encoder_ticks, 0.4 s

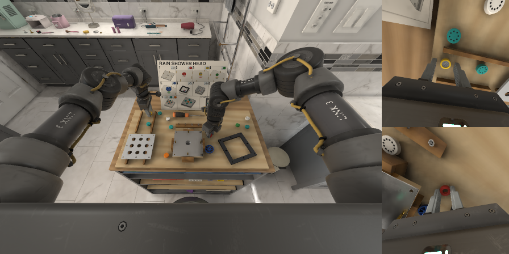R joints 93 9 -125 91 -56 2 127, 514 -111 28, 0 0 -100, 70 -71 0, 24. L joints 85 7 -132 33 -59 31 37, 682 267 31, 0 0 -100, -100 1 0, 42. Torso joints 820. Base. Head 0 54. Camera 123 0 645, 58 0 -81, 0 -100 0
3102,2150,627,3080,1415,2075,3494,24,3016,2128,545,2424,1378,2405,2463,42,820,0,0,2048,2049,2667

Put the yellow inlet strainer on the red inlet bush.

3104,2150,629,3080,1414,2078,3494,21,3013,2126,544,2420,1381,2405,2463,42,820,0,0,2048,2049,2667
